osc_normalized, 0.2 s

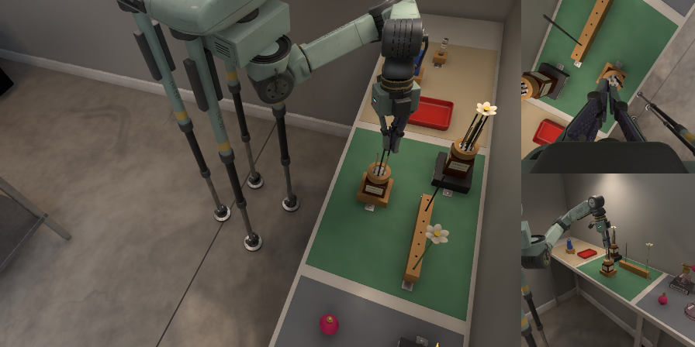R 619 -20 198, 17 -14 -97, -65 -76 0, 2. Base. Camera 830 -571 868, -47 36 -81, 73 68 -12

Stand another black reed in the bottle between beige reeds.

[0.000, 0.000, 0.000, 0.000, 0.000, 0.000, 0.79, 0.000, 0.000, 0.000]
